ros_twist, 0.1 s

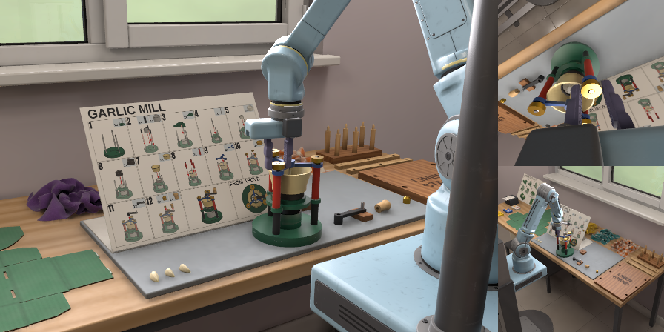R 447 78 946, 0 0 -100, 23 97 0, 28. Base. Camera -412 693 1252, 81 -50 -29, -52 -85 1

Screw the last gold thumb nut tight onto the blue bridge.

twist: {linear: {x: 0.000, y: 0.000, z: 0.000}, angular: {x: 0.00, y: 0.00, z: 0.00}}
gripper: {position: 0.017}
cmd_vel: {linear: {x: 0.000, y: 0.000}, angular: {z: 0.00}}
